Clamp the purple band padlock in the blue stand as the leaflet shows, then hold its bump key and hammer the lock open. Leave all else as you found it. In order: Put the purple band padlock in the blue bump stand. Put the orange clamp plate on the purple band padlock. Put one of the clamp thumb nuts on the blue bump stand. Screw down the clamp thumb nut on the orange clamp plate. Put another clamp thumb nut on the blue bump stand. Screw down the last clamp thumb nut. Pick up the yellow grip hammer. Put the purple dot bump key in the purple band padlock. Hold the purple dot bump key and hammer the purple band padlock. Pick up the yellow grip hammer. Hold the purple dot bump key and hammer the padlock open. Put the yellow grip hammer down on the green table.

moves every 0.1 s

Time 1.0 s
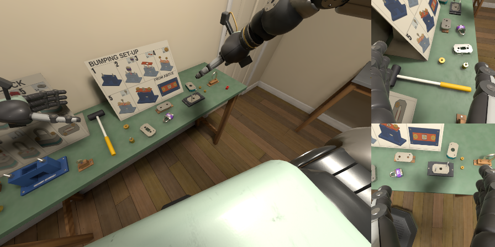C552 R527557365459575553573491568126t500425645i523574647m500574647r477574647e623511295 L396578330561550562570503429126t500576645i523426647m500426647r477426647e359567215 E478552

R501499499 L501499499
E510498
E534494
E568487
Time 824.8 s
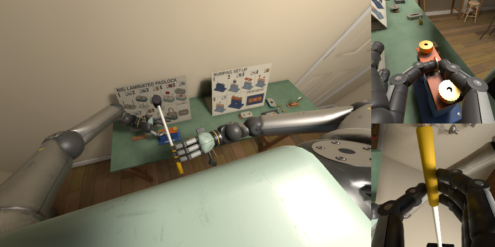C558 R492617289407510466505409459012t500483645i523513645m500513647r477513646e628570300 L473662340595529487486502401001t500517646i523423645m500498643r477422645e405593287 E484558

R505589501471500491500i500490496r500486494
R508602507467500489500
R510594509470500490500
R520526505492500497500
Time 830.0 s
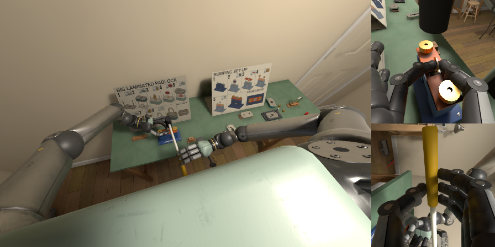C558 R496642291408511461494401487012t500483645i523514645m500513646r477512646e620581303 L472661339595529486485502401001t500517646i523423645m500499643r477422645e404592287 E484558

hold
R500476496509499502500
R499449493519499504500
R490424495527500506500e518461493
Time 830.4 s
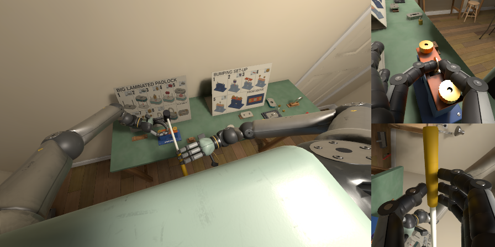C558 R496628290408515463497405469012t500483645i523514645m500513646r477512646e625575301 L472661339595529487485502401001t500517646i523423645m500499643r477422645e404593286 E484558

R481421498527500508500
R486478497507499503500
R497548496484500495500
R505586502472500491500i500491497r500487495
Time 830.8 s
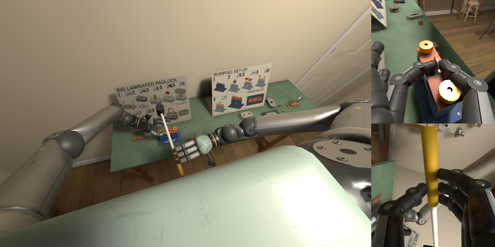C558 R493628289408515463497405469012t500483645i523514645m500513646r477512646e625573302 L473661339595529486485502401001t500517646i523423645m500499643r477422645e405592287 E484558

R509595508469500490500
R511596511469500489500e465547511
R519539507488500495500
R531460502514500503500i500493498r500483494
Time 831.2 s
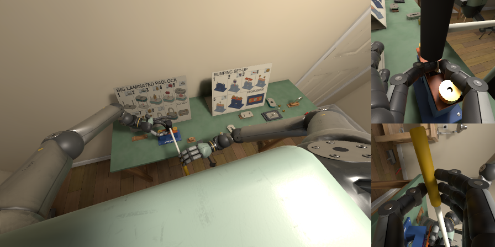C558 R500653292410512459489401495012t500484645i523512645m500513646r477514647e616587305 L473661339595529486485502401001t500517646i523423645m500499643r477422645e404593286 E484558

R534425497524501506500i500496499r500482493 L497499498501503500500
R508455493i500489496r500489495 L498500499501508500500
R477501492500500500500 L498500501501514499500
R466521495492499498500 L497500503501516499500t500476488e539481528
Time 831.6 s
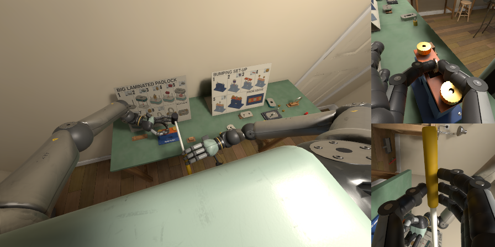C558 R500640291409514461492402482012t500484645i523514646m500513646r477512646e625575302 L473661340593529478476501403000t500514644i523423645m500498643r477422645e412589294 E484558

R477515498 L495500502502512500500
hold
R497500499
hold
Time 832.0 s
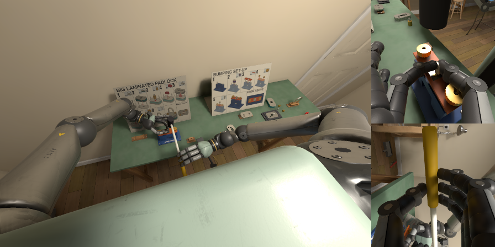C558 R497643290409514460492402485012t500484645i523514646m500513646r477512646e620580304 L473661340591530472471501404000t500513644i523423645m500499643r477422645e415586296 E484558

R501499500 L492503499
R509499503
R518499505
R526499507
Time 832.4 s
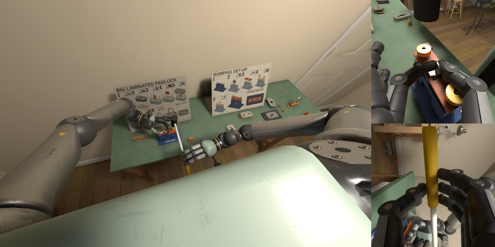C558 R503643291409514460491402485012t500484645i523514646m500513646r477512646e623578302 L473661340591530472470501404000t500513644i523423645m500499643r477422645e415586296 E484558

R531500509
R536502514
R540505518499499499500
R540508522499498498500
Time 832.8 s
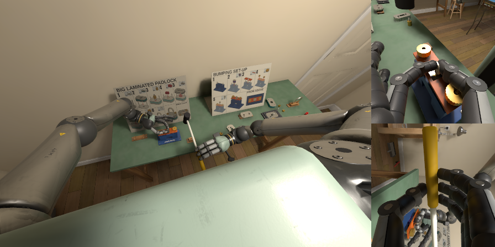C558 R520644298410515460490401486012t500484645i523514646m500513646r477512646e628571298 L473661340591530472470501405000t500513644i523423645m500499643r477422645e415586297 E484558

R538510524499498498500e501491503
R537510526498498498500
R538510527498498497500
R538511525498497497500
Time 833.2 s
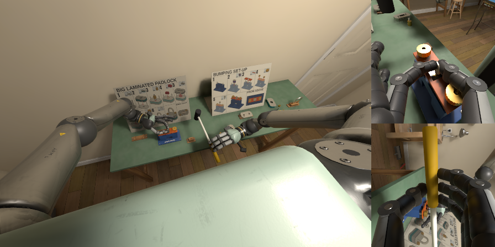C558 R537649310411517457487402488012t500484645i523514646m500513646r477512646e628568299 L473661340591530472470501405000t500513644i523423645m500499643r477422645e415586296 E484558

R536511526498497497500
R532511530498498497500
R524511536497500497500
R510511542496501498500
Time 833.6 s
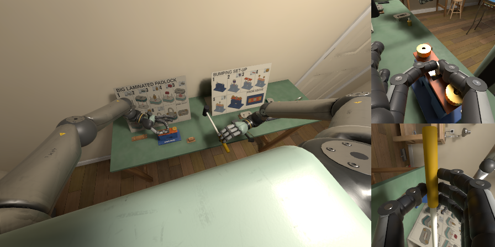C558 R551654324413518455483402493012t500484645i523514646m500513646r477512646e623569306 L473661340591530472470501405000t500513644i523423645m500499643r477422645e415586296 E484558

R497510545496502498500
R490510547495502498500
R489510547495503498500
R489511546495503497500
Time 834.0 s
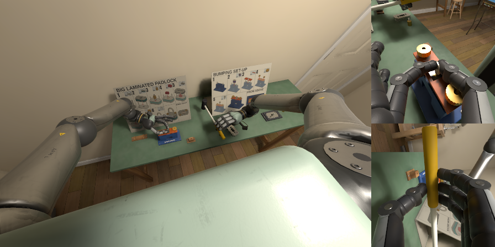C558 R549659345411517457480402502012t500484645i523514646m500513646r477512646e609577317 L473661340591530472470501405000t500513644i523423645m500499643r477422645e415585296 E484558

R489512542496503495500
R488516529501501490500
R489519514506499484500
R490518504509499482500
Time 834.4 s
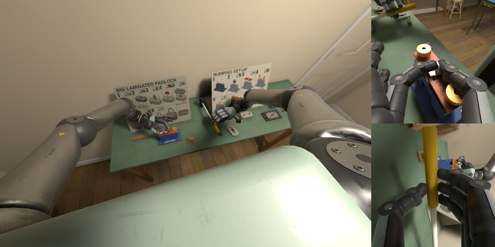C558 R545666356416533458464407499012t500484645i523514646m500513646r477512646e597580324 L473661340591530472470501405000t500513644i523423645m500499643r477422645e415585296 E484558

R491514498510499482500
R492511496511499483500
R491509497512499483500
R491509497512499482500
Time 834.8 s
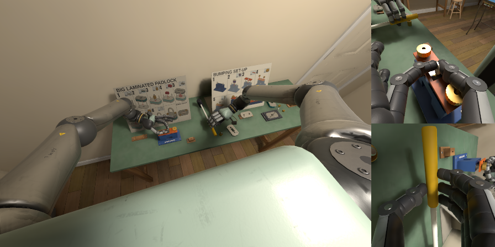C558 R542672354428559464442420485012t500484645i523514646m500513646r477512646e604573322 L473661340591530472470501405000t500513644i523423645m500499643r477422645e415585296 E484558

R490508497511499482500
R491507497510500482500e506486502
R491506498509500482500e501487504
R491506498508500482500t500523489m500490497
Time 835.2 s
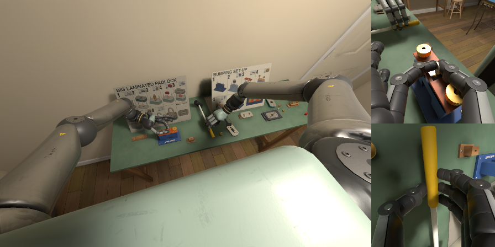C558 R539676354447581473423441475012t500484645i523514645m500513646r477512646e608567322 L473660340591530472470501405000t500513644i523423645m500499643r477422645e415585296 E484558

R490505497508501481500
R490504497507501481500
R491503498506501481500
R491504498506501481500
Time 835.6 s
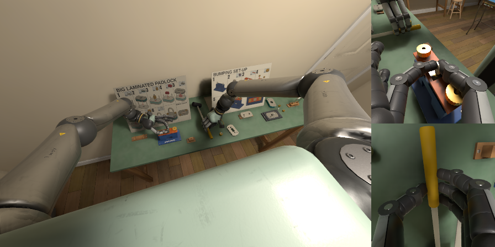C558 R537679353472594483410468472012t500484645i523514645m500514647r477513646e603565326 L473660340591530472470501405000t500513644i523423645m500499643r477422645e415585296 E484558

R491503498505501481500
R492502497504501482500
R492502498503501483500
R494501499502501485500
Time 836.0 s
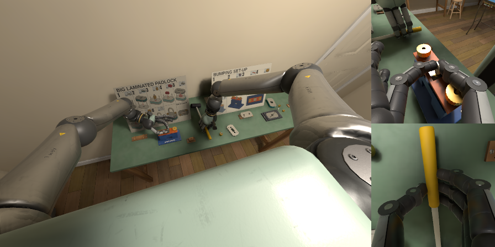C558 R534680352497599488404494472012t500484645i523514646m500514647r477513646e592565333 L473660340591530472470501405000t500513644i523423645m500499643r477422645e415585296 E484558

R495501499502500487500
R495501498502500489500
R495501499501500490500e473500509
R496500499501501492500
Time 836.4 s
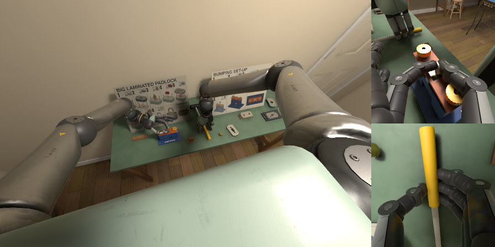C558 R534681352513599491405510472012t500484645i523514646m500514647r477513646e580566337 L473660340591530472470501405000t500513644i523423645m500499643r477422645e415585296 E484558

R497499499501501494500
hold
R498500500t500522489r500486494
hold
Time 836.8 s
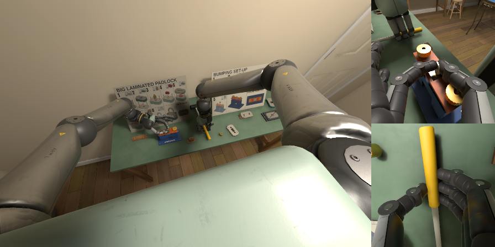C558 R533681352516598491405513473011t500484645i523514646m500514647r477513646e576566338 L473660340591530472470501405000t500513644i523423645m500499643r477422645e416585296 E484558

hold
R498499500500500498500
R498500500500501496500
R497500500501502494500
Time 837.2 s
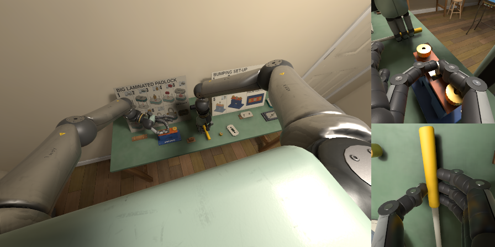C558 R533681352520598491405517474011t500484645i523514646m500514647r477513646e574566338 L473660340591530472470501405000t500513644i523423645m500499643r477422645e416585296 E484558

R498501499502503493500
R498501499502503493500m500488495
R498500500501502493500
R498500500501502494500
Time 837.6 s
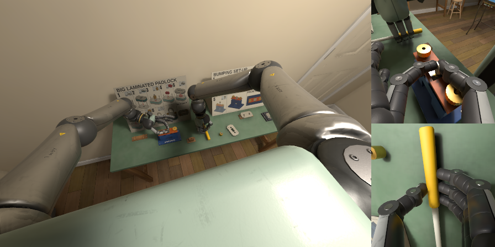C558 R533681352529595493406527477011t500484645i523514646m500514646r477513646e567568339 L473660340591530472470501405000t500513644i523423645m500499643r477422645e416585296 E484558

R498500500501502496500
R499500500
hold
hold
Rt500511495i500495498m500494498r500493497
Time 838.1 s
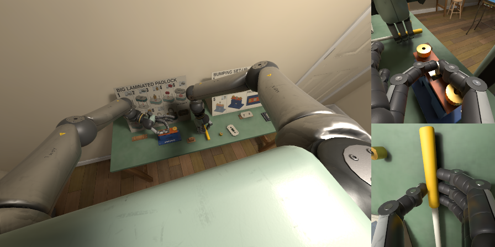C558 R533681352531595493407529479011t500484645i523514646m500514646r477513646e565568340 L473660340591530472470501405000t500513644i523423645m500499643r477422645e416585296 E484558

Rt500501500i500499500m500499500r500499500
Rt500499500i500501500m500501500r500501500
hold
Rt500501499i500502500m500502500r500502500
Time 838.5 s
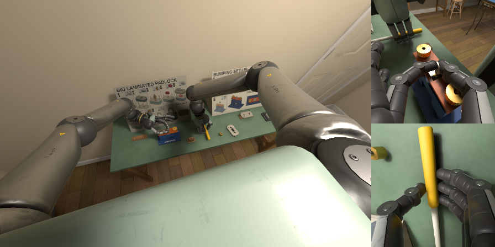C558 R533681352531595493407529479016t500481645i523515646m500515647r477514646e565568340 L473660340591530472470501405000t500513644i523423645m500499643r477422645e416585296 E484558

Rt500500499i500502500
R498500499t500497499i500505500m500505500r500507501
Rt500492499i500508500m500508500r500512501
Rt500492500i500507501r500514501
Rt500495500r500514502
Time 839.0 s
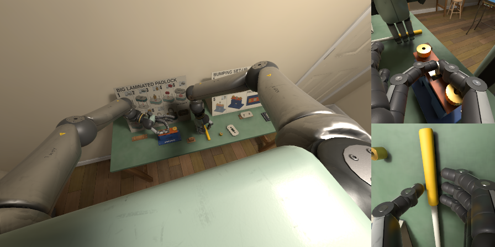C558 R533681352531595493407529479028t500476645i523522646m500521646r477518645e565568340 L473660340591530472470501405000t500513644i523423645m500499643r477422645e416585296 E484558

Rt500499500m500503500r500513502
Ri500501500m500503500r500513502
Rm500501500r500513503
Rr500513503
R498498500
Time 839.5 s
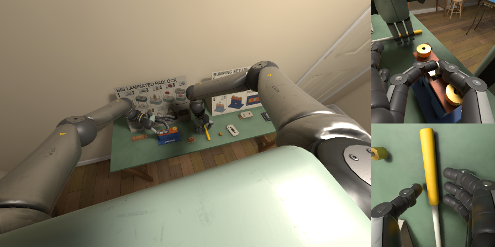C558 R533681352531595494407529479032t500474645i523524646m500524646r477523645e565568340 L473660340591530472470501405000t500513644i523423645m500499643r477422645e416585296 E484558

R498493500r500513504e498493502
R498492499e496489503
R498495499r500504501e496494502
Rr500493499e500500500
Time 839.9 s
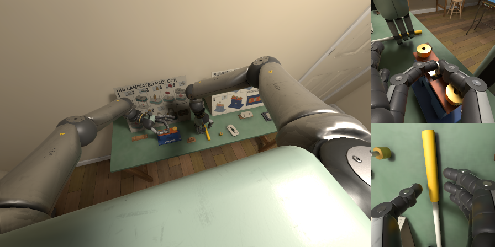C558 R533678352531595493407529479032t500474645i523524646m500524646r477534648e565565340 L473660340591530472470501405000t500513644i523423645m500499643r477422645e416585296 E484558

Rr500491498
Rr500492498
R499499500500499501500t500503500i500498500m500498500r500497499
R499500500501499503500r500496500
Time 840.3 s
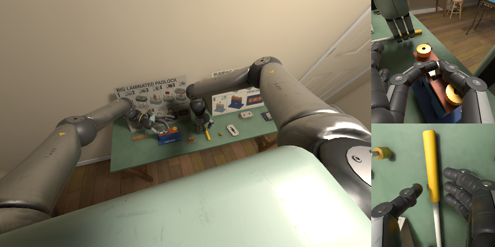C558 R533678352530595494407528478030t500475645i523523646m500523646r477525646e566565340 L473660340591530472470501405000t500513644i523423645m500499643r477422645e416585296 E484558

R500500500502499506500t500502500i500499500m500499500r500499500
R501500500503499509500t500506498i500496499m500497499r500496499
R502501499504499510500t500500501i500499500m500499500r500498500
R502502499504499511500t500502500i500499500m500499500r500499500
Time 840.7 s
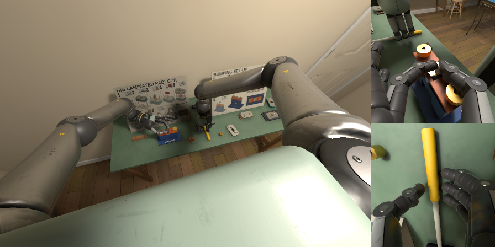C558 R534679352517598499404517478025t500478644i523521646m500521646r477522646e576564338 L473660340591530472470501405000t500513644i523423645m500499643r477422645e416585296 E484558

R501501499503498511500t500498501i500501501r500499501
R501501500503498510500
R501501499503499509500
R500501499503499507500
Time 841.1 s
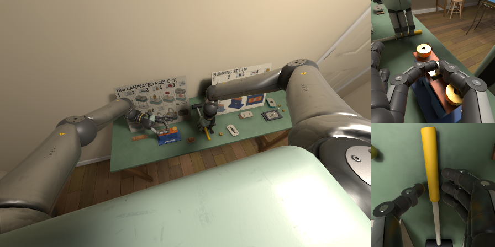C558 R535680352503600503403504476026t500477645i523522647m500521646r477522647e588564334 L473660340591530472470501405000t500513644i523423645m500499643r477422645e415585296 E484558

R500503500502499505500
R499507500501500503500
R499508500
hold
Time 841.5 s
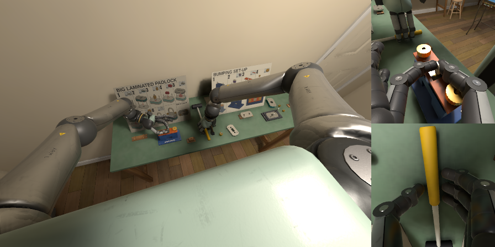C558 R535682352499600505403500476026t500477645i523521647m500521646r477521647e592565333 L473660340591530472470501405000t500513644i523423645m500499643r477422645e415585296 E484558

hold
R499500500500500500500t500501500i500498500m500499500r500498500
Rt500505500i500495500m500496500r500494500
hold
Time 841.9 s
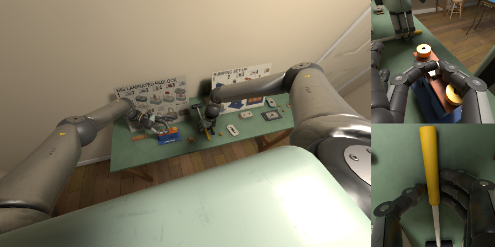C558 R535682352498600504403500476022t500479645i523519647m500519646r477518647e592565333 L473660340591530472470501405000t500513644i523423645m500499643r477422645e416585296 E484558

R499500499t500505500i500495500m500496500r500494500
Rt500505500i500495500m500496500r500494499
Rt500505500i500495500m500496500r500497499
Rt500499500i500495500m500496500r500499499
Rt500501499i500499499m500501500r500498499
Rt500510496i500495498m500497499r500494498
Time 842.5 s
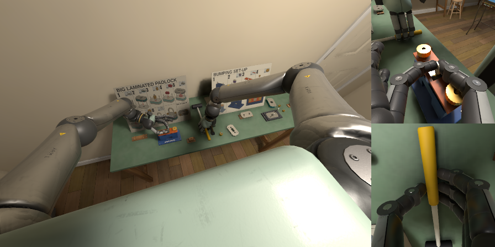C558 R535682352499600504403500476016t500482645i523515647m500515646r477515647e592565333 L473660340591530472470501405000t500513644i523423645m500499643r477422645e416585296 E484558

R499501500t500520492i500492497m500493497r500490497
Rt500524488i500488495m500488495r500487495
Rt500523489
Rm500489496r500486495
Rt500521490
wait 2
R498498501499500503500
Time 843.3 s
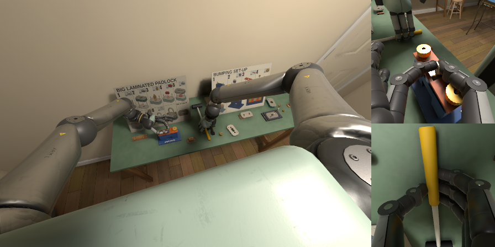C558 R535682352499600504403500476012t500484644i523514646m500514646r477514647e592565333 L473660340591530472470501405000t500513644i523423645m500499643r477422645e416585296 E484558

R497497502498500506500
R499496502498500510500
R501497501498499513500
R504497500497499516500e528497483
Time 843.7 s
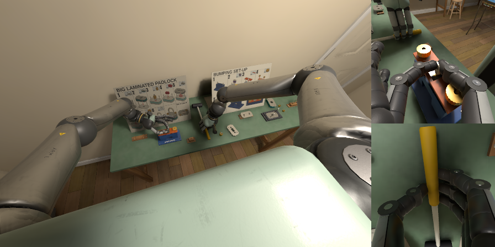C558 R535681353485599501404486476012t500484644i523514646m500514646r477514647e600565328 L473660340591530472470501405000t500513644i523423645m500499643r477422645e416585296 E484558

R504497501497500518500
R504496502496500519500
R505496502496499519500
R506496502496499520500
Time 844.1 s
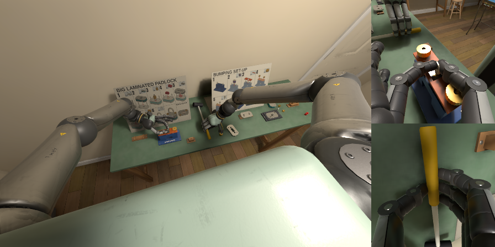C558 R536680353459591496412459477012t500484644i523514646m500514646r477514647e611565320 L473661340591530472470501405000t500513644i523423645m500499643r477422645e416586296 E484558

R505496502495499520500
R505496501495499519500
R506495502494499518500
R505494502493500518500
